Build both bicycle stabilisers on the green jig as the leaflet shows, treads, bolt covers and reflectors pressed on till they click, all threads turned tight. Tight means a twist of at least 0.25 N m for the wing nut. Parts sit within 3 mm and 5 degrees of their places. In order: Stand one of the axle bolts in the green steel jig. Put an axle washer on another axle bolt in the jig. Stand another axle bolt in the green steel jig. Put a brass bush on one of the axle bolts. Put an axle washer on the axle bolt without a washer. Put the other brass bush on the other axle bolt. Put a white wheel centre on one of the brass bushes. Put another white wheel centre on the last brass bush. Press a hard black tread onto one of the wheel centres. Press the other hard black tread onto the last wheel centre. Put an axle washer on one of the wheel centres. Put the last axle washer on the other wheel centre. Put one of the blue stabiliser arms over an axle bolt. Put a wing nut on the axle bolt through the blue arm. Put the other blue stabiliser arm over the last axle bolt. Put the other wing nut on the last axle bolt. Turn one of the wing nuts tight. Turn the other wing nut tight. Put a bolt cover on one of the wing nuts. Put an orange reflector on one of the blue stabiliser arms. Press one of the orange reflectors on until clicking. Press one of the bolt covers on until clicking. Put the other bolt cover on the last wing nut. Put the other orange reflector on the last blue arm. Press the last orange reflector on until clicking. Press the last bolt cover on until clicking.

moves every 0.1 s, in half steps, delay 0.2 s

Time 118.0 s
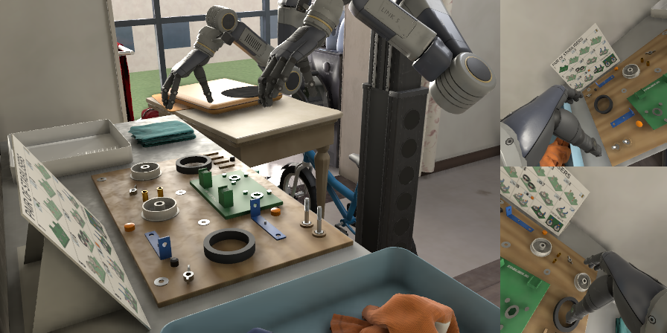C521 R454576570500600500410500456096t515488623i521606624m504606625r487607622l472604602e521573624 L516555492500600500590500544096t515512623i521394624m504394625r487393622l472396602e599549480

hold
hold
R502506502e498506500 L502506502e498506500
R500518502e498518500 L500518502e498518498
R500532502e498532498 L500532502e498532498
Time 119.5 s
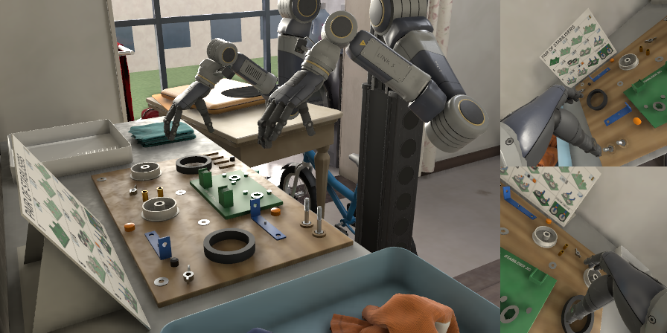C521 R454599570500600500410500456096t515488623i521606624m504606625r487607622l472604602e522593624 L515578492500600500590500544096t515512623i521394624m504394625r487393622l472396602e599570482

R500538502e498540500 L500536502e498538498
R500532502e494538498 L500532502e494534494
R500518502e490532496 L502520502e492524488
Le494510492
hold
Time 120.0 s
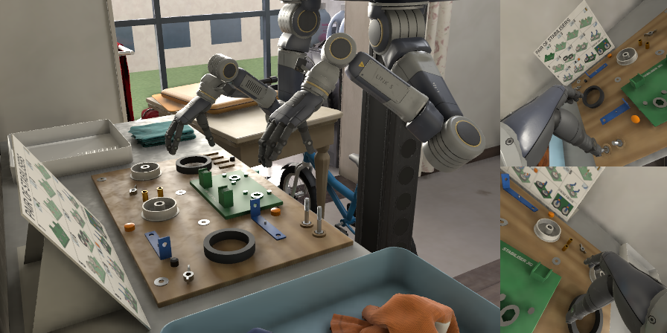C521 R454609570500600500410500456096t515488623i521606624m504606625r487607622l472604602e521605624 L515588492500600500590500544096t515512623i521394624m504394625r487393622l472396602e599582481

hold
hold
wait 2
Li499500500m500513500r500505501
R502500502 Li496500500m500539491r500528499l501515506
Li495500500m501557468r501560478l505546502
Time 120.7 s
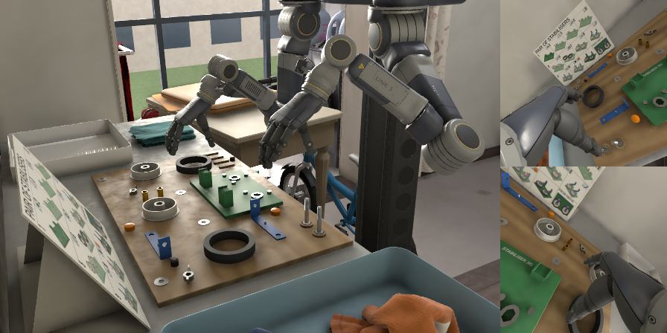C521 R454609570500600500410500456096t515488623i521606624m504606625r487607622l472604602e521606623 L515588492500600500590500544096t515512623i521394624m504394625r487393622l472396602e598582480

Li495500500m502547453r502559452l507564478
Lm502524459r504536447l506548454
Ll503521458
Ll500500478
Lr500499497l500499493
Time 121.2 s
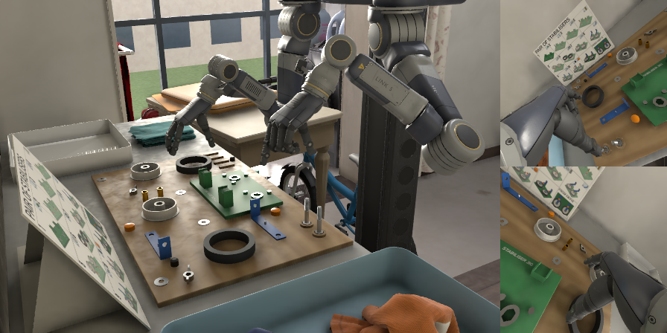C521 R454609570500600500410500456096t515488623i521606624m504606625r487607622l472604602e521606623 L515588492500600500590500544072t515512623i515395624m506456578r490460573l478463574e598582480

Ll500499497
Ll501500498
Ri498500500m500487500r500495501
Ri496500500m500461491r500472499l501485506
Ri495500500m501443468r501440477l505454502
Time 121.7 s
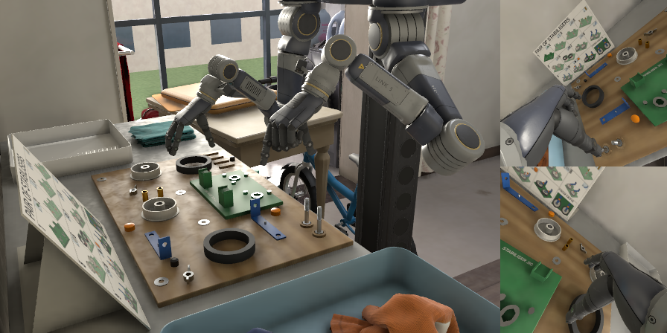C521 R454609570500600500410500456096t515488623i521606624m504604625r487606622l472604602e521606623 L515588492500600500590500544072t515512623i515395624m506457575r490459566l479461560e598582480

Rm502453453r502441452l507436478
Ri498500500m502476459r505465447l506452454
Rm501494478r502491467
Rl501499479
Rr500500497l500502494
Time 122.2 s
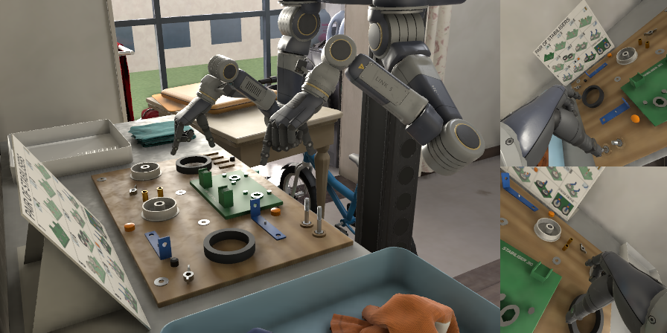C521 R454609570500600500410500456071t515488623i516604624m506544578r490540573l478537574e521606623 L515588492500600500590500544072t515512623i515395624m506457575r490459566l479461560e598582480

Rl500501497
R502488502
R502470502r500500499l500500498
R502450502
R500436502
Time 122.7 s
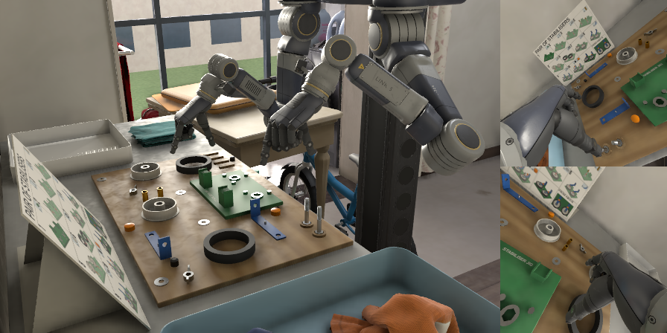C521 R454606570500600500410500456072t515488623i516605624m506544575r490540567l478539561e519605623 L515588492500600500590500544072t515512623i515395624m506457575r490459566l479461560e598582480

R500438502
R500454502l501500500
R502472502
R502484502
R502490502
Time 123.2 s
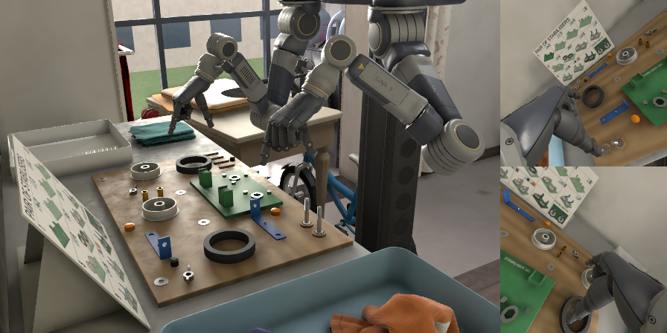C521 R454593570500600500410500456072t515488623i516605624m506544575r490540566l479539560e509602618 L515588492500600500590500544072t515512623i515395624m506457575r490459566l479461560e598582480

R500494502
R500496502
hold
hold
hold
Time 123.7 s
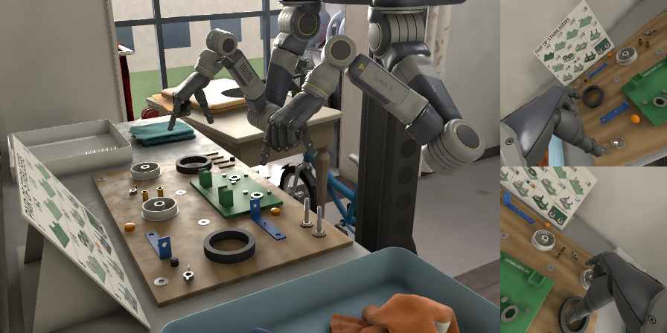C521 R454591570500600500410500456072t515488623i516605624m506544575r490540566l479539560e507601617 L515588492500600500590500544072t515512623i515395624m506457575r490459566l479461560e598582480

hold
hold
R504498504
hold
hold
R500500502
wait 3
R498494500498500502500
R492488498496500504500e488496506
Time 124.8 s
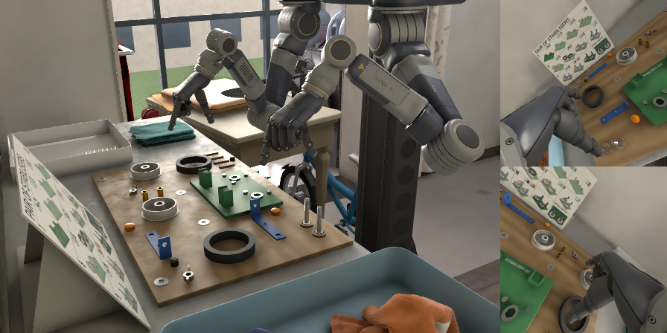C521 R454591570500600500410500456072t515488623i516605624m506544575r490540566l479539560e507601617 L515588492500600500590500544072t515512623i515395624m506457575r490459566l479461560e598582480

R486482498494500504500e480492512
R480478498492498506500e476490516
R474472496488498508500e472490520
R470466498488498510500e466488526
R468464500488498512500e462484534
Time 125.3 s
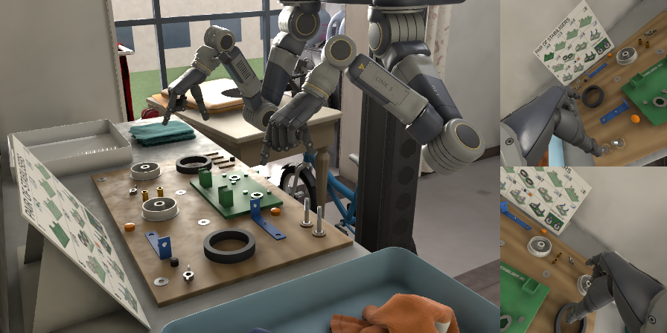C521 R450587569496600495411494455072t515488623i516605624m506544575r490540566l479539560e504600619 L515588492500600500590500544072t515512623i515395624m506457575r490459566l479461560e599582481

R468466504488498510500e460480544
R470468510488498508500e462476554
R470472518490498508500e466474562
R472480524492500506500e471472570
R474490530494500502500e477470576
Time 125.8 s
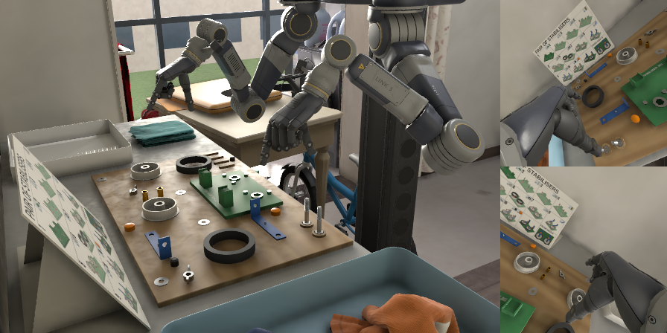C521 R440577569486598484413480455072t515488623i516605624m506544575r490540566l479539560e492593633 L515588492500600500590500544072t515512623i515395624m506457575r490459566l479461560e599582481

R478500536496502498500e485466580
R484510542496504494500e493466584
R488518548496504492500e503464586
R492524554498506488500e511464582
R496528556498508486500e517464576
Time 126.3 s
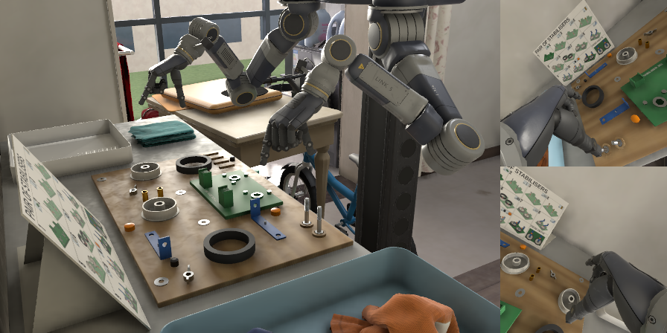C521 R434578578488597480412480457072t515488623i516605624m506544575r490540566l479539560e488586651 L515588492500600500590500544072t515512623i515395624m506457575r490459566l479461560e599582481

R500532556498510486500e523466570
R504532556500510486500e524468562
R506530550500510486500e524472552
R506526544498510486500e522476542
R508522536498508488500e520480534
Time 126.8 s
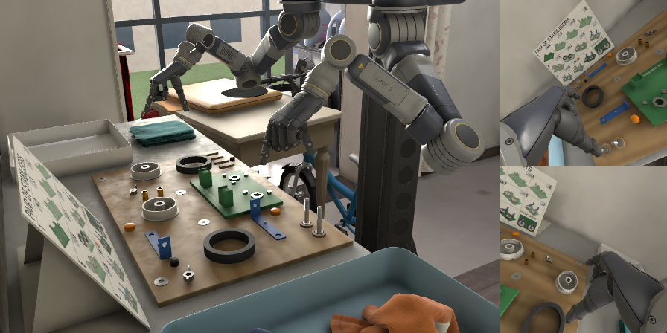C521 R434586593499598480407492465072t515488623i516605624m506544575r490540566l479539560e493577671 L515588492500600500590500544072t515512623i515395624m506457575r490459566l479461560e598582481

R508516526498506492500e516484524
R506508516500504496500e508490512
R502502508500502498500
hold
R502498500
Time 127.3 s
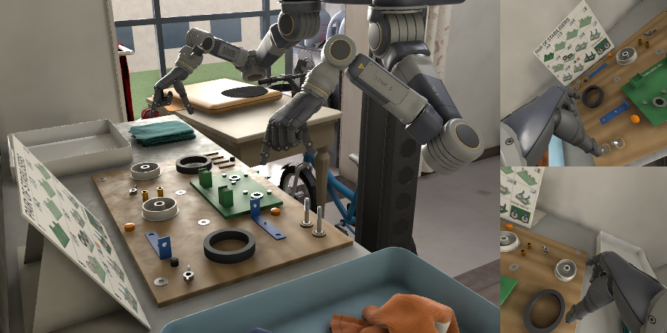C521 R436591600505597478404499471072t515488623i516605624m506544575r490540566l479539560e499572680 L515588492500600500590500544072t515512623i515395624m506457575r490459566l479461560e598582480

hold
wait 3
R502498498
hold
hold
hold
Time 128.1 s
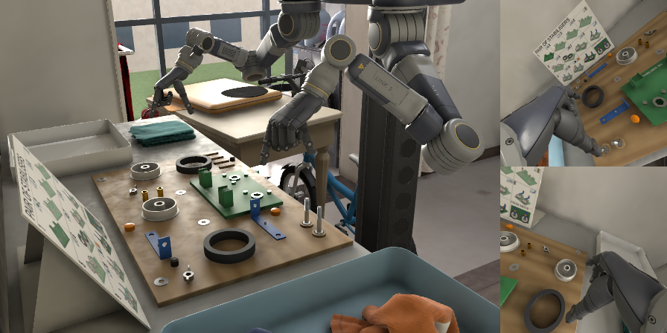C521 R436591600506597478404499471072t515488623i516605624m506544575r490540566l479539560e498572680 L515588492500600500590500544072t515512623i515395624m506457575r490459566l479461560e598582481

hold
R482510490t500506502i499494502 L508506498500516500500t500494502i500512502
R458526478t500512501i499489501 L514512494500534500500t500488502i500517502
R432542467i500488501 L520520490500550500500t500489501i500516501
R412554457t500511499i500489497e446496454 L524526488500562500500t500489500i500511500
R404560451t500509495i500489489e440492444 L526528488500568502500t500491500i500511500
R402562451500502502500t500511489i501486482e442494436 L526528488500568502500t500490500i500512500
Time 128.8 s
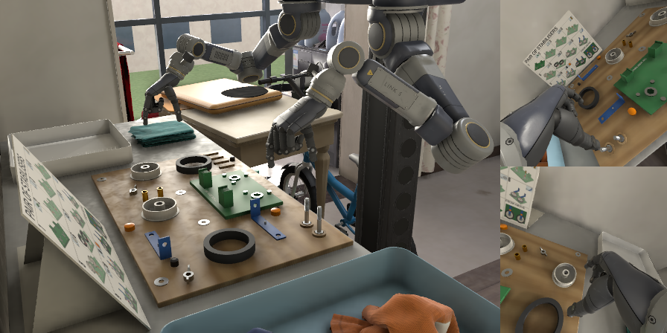C521 R427596596506597478404499471056t515498625i515595626m506544575r490540566l479539560e493573675 L518591491501600500597499523054t515502625i515410626m506457575r490459566l479461560e606583485

R402564451t500512484i501489486e443494428 L528530488500570500500t500489500i500511500
R404566451t501510486i502490492e445490422 L528530488500570500500t500491500i500512500
R408568453t501510492i500497498 L526530488500570500500t500491500i500506500
R414566459500502502500t500503497i500496500 L526532490500570500500t500491500i500506500
R434554468t500504499i499500500 L526532490500568500500t500490500i500504500
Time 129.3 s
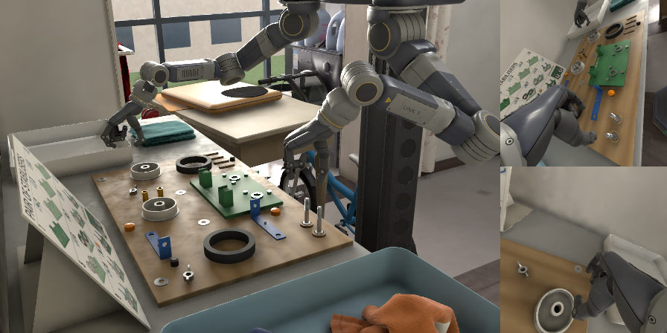C521 R397616580506597478404500471028t516516608i517574608m506544575r490540566l479539560e474570652 L525600487500600500589500454029t515487625i515429626m506457575r490459566l479461560e615579486

R458540480t500505498i501494498m500500499r500500499l500500499 L526532490500564500500i500502500
R478524492t500502500i500498500m500500499r500501500 L520526494500550502500t501487497i502515496m500500498r500500499l500500499
R490512498t500503499i501494498r500500499 L514518496498532502500t500497500i500501500m500500499
R498506500t501499501i500502501m500500501r500500501 L510514498498520500500t500490498i501509498
R500504500m500500501 L506510500500510498500t499502501i499493502m500500501
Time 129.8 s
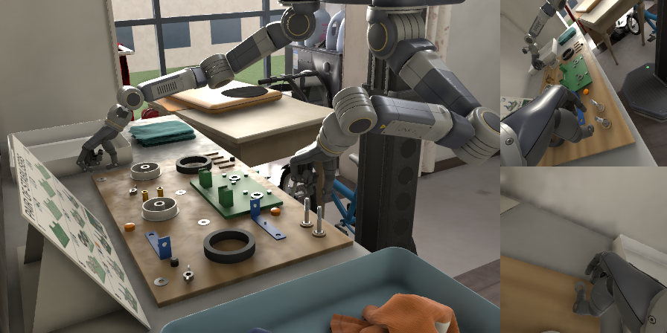C521 R384628574506597479404500472019t516523605i517570607m506544574r490540566l479539559e470568638 L531608485500600501553501415014t515475624i516435625m506457574r490459566l479461560e612577482

Rt500499501l500500501 L502506502500504498500r500500501
L500502502500502500500i499494501
hold
hold
hold
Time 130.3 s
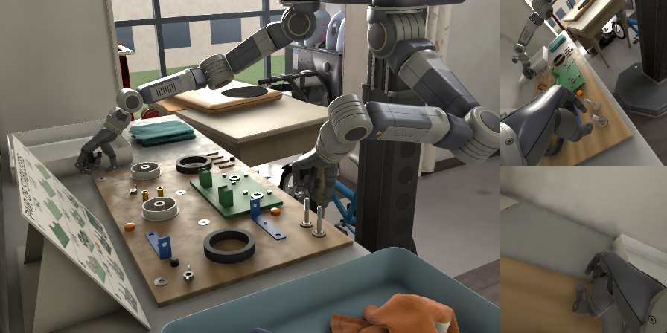C521 R383629573505597478404499472020t517522607i517572607m506544575r490540566l479539560e470568637 L532610484500600500544500410012t515473624i515434625m506457574r490460566l479461559e610577481

L502500500
hold
R504504504 L502504504
R506516510 L504512512
R506524512 L504518512498500502500e506504508
R504526508 L504522506
R502520502 L502524502
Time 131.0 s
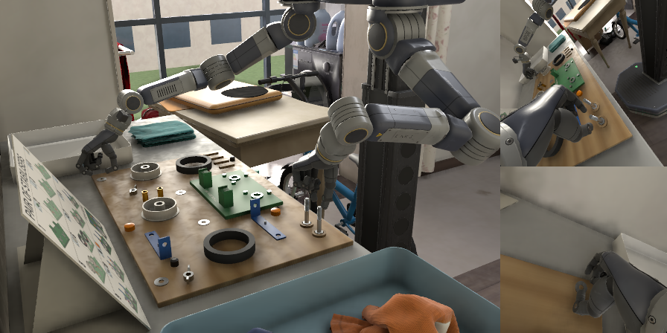C521 R384631574505597478404499472020t517522607i517572607m506544575r490540566l479539560e470569637 L532612485500600500544500410012t515473624i515434625m506457574r490460566l479461559e611577482

R502508500 L500522502
R502502502 L502516500
hold
L500500502
hold
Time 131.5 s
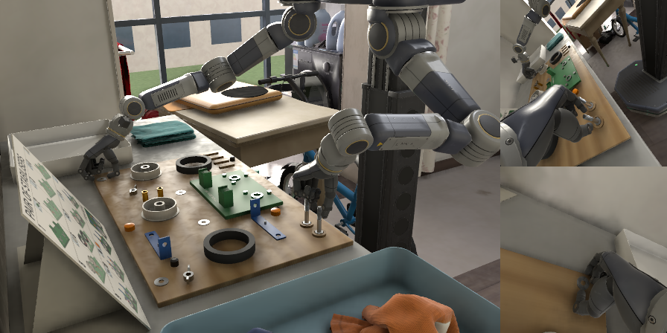C521 R384635575505597478404499472020t516522606i517572607m506544575r490540566l479539560e471571636 L532618486499600500544500410012t515473624i515434625m506457574r490460566l479461559e612579484

Rt501500500
hold
hold
L502498502
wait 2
Rt500500501
hold
Rt500504500i500496500 Lt500495500i500504500
Rt500505500i500495500 Lt500494500i500505500
Li500505500
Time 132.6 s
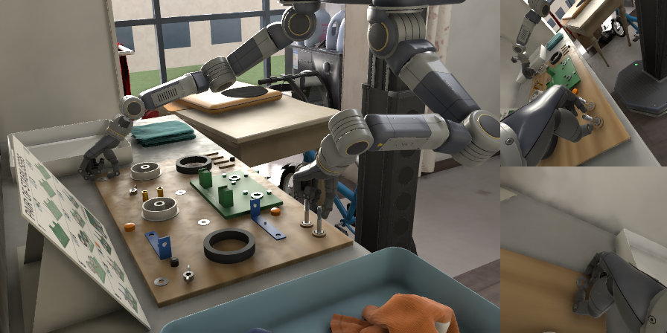C521 R384635575506597478404499472021t517522606i517572607m506544575r490540566l479539560e471571636 L532618486499600500544500410012t515473624i515434625m506457574r490460566l479461559e612579484

Ri501495500 Lt500495500i500505500
Ri501495500 Lt500496500i501505500
Ri501495500 Lt500496500i501505500
Rt500503500i500495500 Lt500495500i501506500
Rt501504500i500495500 Lt500498499i500503499
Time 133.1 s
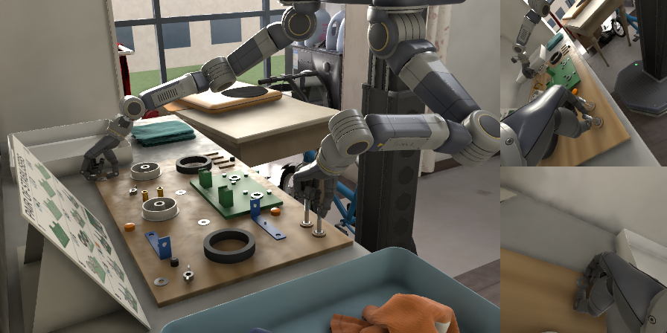C521 R384635575506597478404499472013t517526606i518563608m506544575r490540566l479539560e471571636 L532618486499600500544500410000t515465625i516442626m506457574r490460566l479461559e612579484

Rt500501499i500499499 Lt501494497i501506497m500500499r500500498l500500499
Rt500503498i501496497m500500498r500500498l500500498 Lt501489496i501510496m500500497r500500497l501500497
Rt500505497i501494496m500500497r500500497 Li502511496
Rt500506498i501493497m500500497l501500497 Lt501489497m500500497r500500497
Rm500500497r500500497l501501497 Lm500500497r500500497l501499498
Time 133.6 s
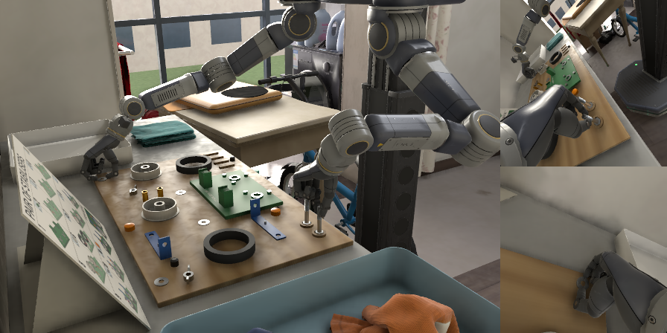C521 R384635575506597478404499472012t517527606i518564608m506544573r490540565l478539559e471571636 L532618486499600500544500410000t515463624i516444625m506456572r490460564l479461557e612579484

Rm500500497r500500497 Lm500500497l501500498
Rm500500497r500500497l500500498 L500496502m500500497r500500497l500500498
R502498500m500500497r500500497l500500498 L502478502m500500497l500500498
R502492500 L500454502
R508476502500498500500t499503498i501493497m500500497r500500497l500501498 L494428510m500500497r500499497l500499498
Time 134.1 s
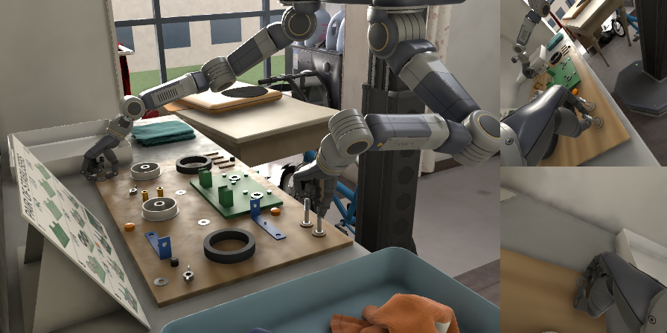C521 R384635575506597478404499472011t518528607i517564608m506544569r490540561l479540555e471571636 L532617486499600500544500410000t515463624i516444625m507456568r490460560l479461554e612579484

R522460506500494502500t499501498i501495497m500500497r500501498l500501498e502494536 L484410524e478468460
R550448508500484502500t499500499i501495498m500501498 L466416552500502500500m500500497e460468454
R578440511498474500500t499501499r499502500 L447434576e440476456
R594440511498470498500t499502499i501495498 L435462592500502500500m500499498r499499499l500499499e424488465
R602444511500466498500t499503498i501495497r499501499 L429490601e414500477
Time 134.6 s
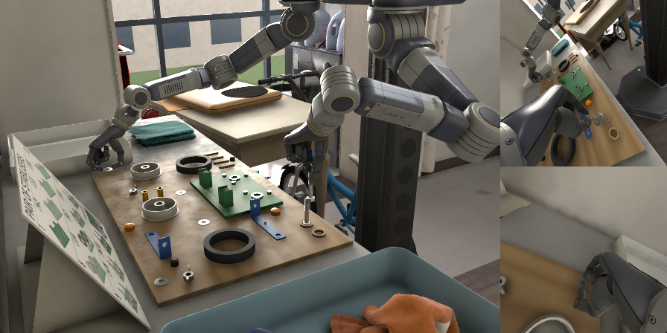C521 R391626576506598479407498464012t517527607i518563608m506544565r491541558l478541552e472570644 L526597494499600499544500410000t515463624i516444625m507456564r490459557l479460552e607573476

R606448511500464498500t500504497i501494497m500500499r500501499 L427514601e410510489
R608450511500464498500t500505497r500501498l500501499 L429532597500502502500t502490497r500499499e412514499
R610454511500464498500i501492496m500500498 L435546590e420520511
R610456511500464498500 L445554580e432524519
R604462511500466498500 L460552556e454522518
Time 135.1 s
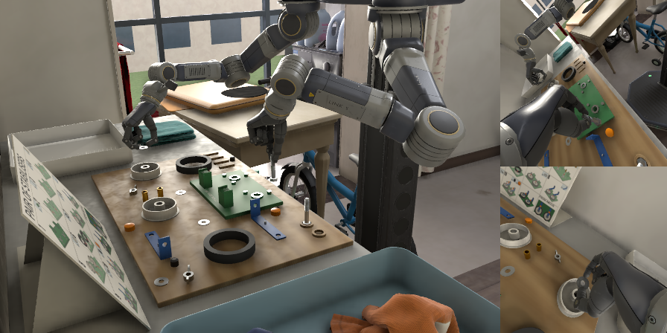C521 R419611579512598482422498437012t517528607i518564608m506545564r490543557l478542552e483573663 L506599520500600499542499409000t515463624i516444625m507455563r490458556l478459551e584573470

R594472509500468498500 L476544532500502502500
R572484507500476498500 L490532514
R548494504500484498500 L498518504
R528500502500490498500t499504497i501493497 L500510500
R514504500t499501498i501495498 L502506500
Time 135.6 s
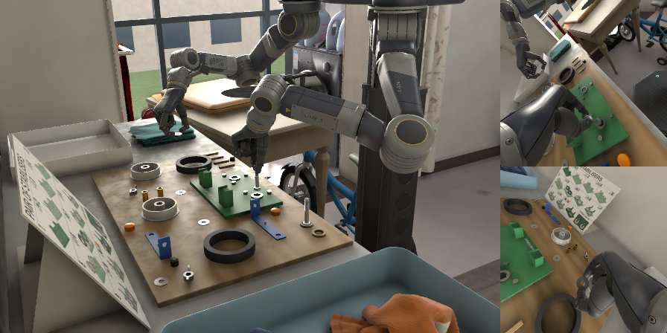C521 R444604582517598486442499418012t517528607i518564608m506545563r490543556l478542551e493575672 L498610531500600499541499409000t515463624i516444625m507455563r490458556l478459551e573578475

R506504500i501496498m500500502r500500501l501499501
R504504502r500499502
R502502502t499501499m500499503l501499502
hold
hold
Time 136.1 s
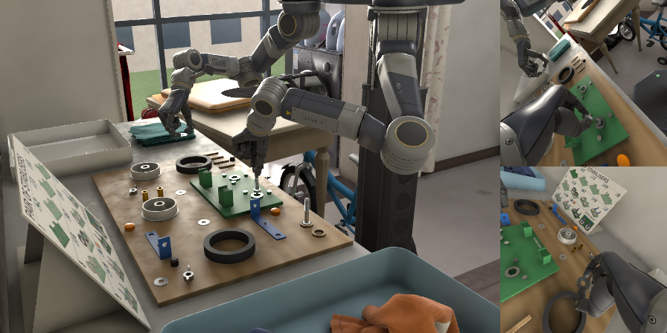C521 R446605583518597486444499417012t517527606i518564608m506545565r490542558l479541552e494576672 L498611531499600499541499409000t515463624i516444625m507455563r490458556l478459551e574578475

hold
R502498500
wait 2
L502500500504496502500
L502502498506494504500
L502506498504496504500
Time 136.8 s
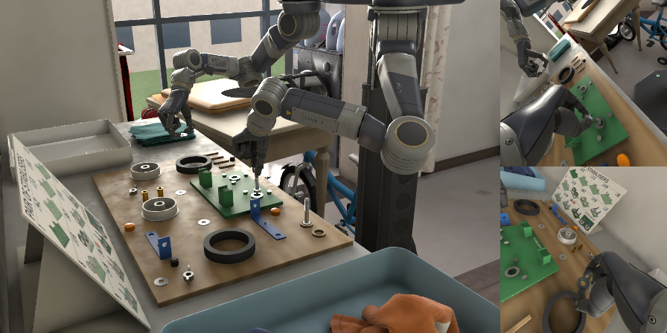C521 R445605582518597486444499417012t516527607i518564608m506544566r490542559l479541553e494576672 L498611531499600499541500409000t515463624i516444625m507455563r490458556l478459551e574578475

L502506500
L502504500
hold
hold
hold
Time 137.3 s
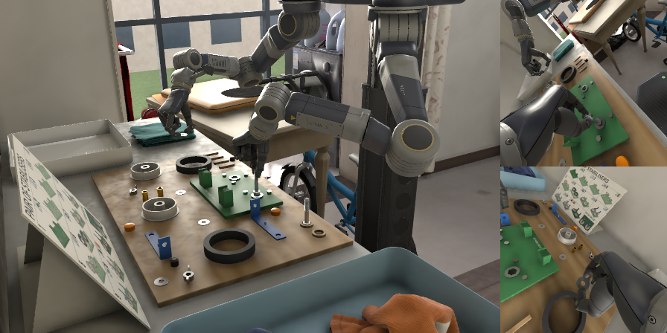C521 R445605582518597486444499417012t516527607i518564608m506544566r490542559l479541553e494576672 L498612531497600502544503410000t515463624i516444625m507455563r490458556l478459551e577581476

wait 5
L504500502500498500500
L504502502498496500500
hold
L502500500
L502504500
L502508500
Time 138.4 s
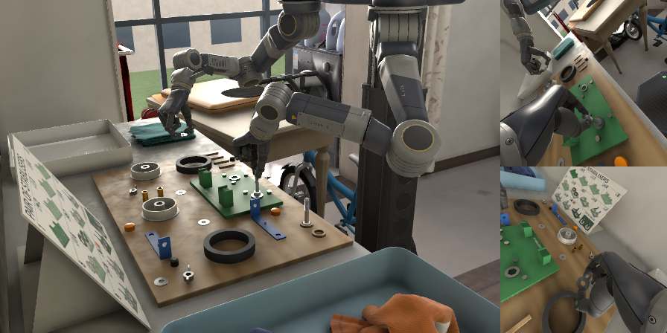C521 R446605582518597486444499417012t516527607i518564608m506544566r490542559l479541553e494576672 L498613531497600501545502411000t515463624i516444625m507455563r490458556l478459551e577581477

L502508500
L502506500
hold
L502500500
hold
